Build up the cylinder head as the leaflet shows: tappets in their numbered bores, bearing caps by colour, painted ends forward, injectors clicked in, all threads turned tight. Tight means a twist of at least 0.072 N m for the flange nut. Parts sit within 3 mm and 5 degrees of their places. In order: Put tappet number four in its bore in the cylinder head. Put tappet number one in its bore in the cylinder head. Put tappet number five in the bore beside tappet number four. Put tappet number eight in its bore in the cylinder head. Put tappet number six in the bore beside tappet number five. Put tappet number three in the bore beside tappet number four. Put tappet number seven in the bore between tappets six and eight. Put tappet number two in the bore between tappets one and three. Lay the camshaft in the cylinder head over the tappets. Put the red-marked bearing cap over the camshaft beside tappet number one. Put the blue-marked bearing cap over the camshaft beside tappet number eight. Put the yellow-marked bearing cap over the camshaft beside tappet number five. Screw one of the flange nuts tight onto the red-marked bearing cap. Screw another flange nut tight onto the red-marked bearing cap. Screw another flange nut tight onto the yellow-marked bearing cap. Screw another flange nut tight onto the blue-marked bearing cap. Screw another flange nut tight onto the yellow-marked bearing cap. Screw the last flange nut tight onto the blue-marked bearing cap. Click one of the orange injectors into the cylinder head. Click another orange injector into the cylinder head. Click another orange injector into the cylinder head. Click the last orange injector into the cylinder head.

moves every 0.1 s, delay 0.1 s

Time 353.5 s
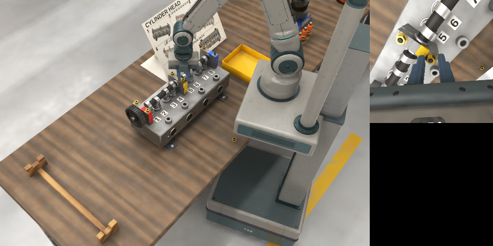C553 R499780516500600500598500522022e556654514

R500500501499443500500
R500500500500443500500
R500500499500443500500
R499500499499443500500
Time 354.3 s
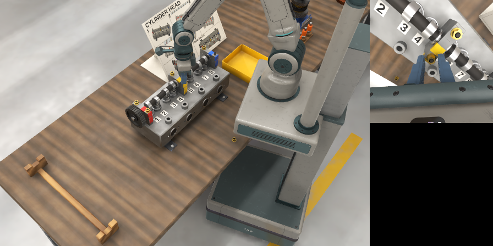C553 R499780515500600500468500595022e556654522

R500499500499443500500
R500500500499443500500e500503517
R500500500500443500500
R500500500500443500500
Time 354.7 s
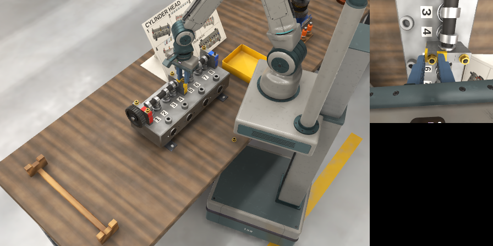C553 R499780515500600500409500540022e556655528

R501500500500443500500
R501500500500443500500
R500500500500443500500
R500500500500443499500
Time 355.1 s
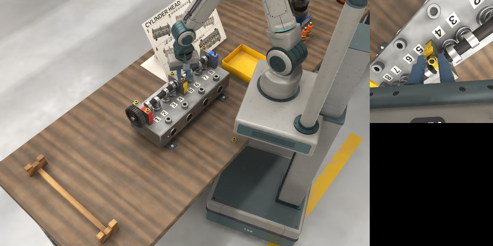C553 R499780515500600500409500459022e556657535

R500500501500443499500
R500500501499443500500e500509526
R500500500499445500500
R500500500500454500500
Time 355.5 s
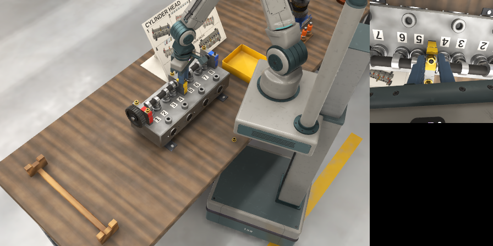C553 R499780515500600500468500405022e556661545

R500500500500465500500
R501500500500481500500
R500500500500493500500
hold
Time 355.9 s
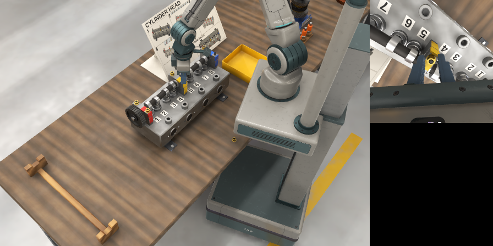C553 R499780516500600500500500400022e556663549

R500500500500500500484
hold
hold
hold
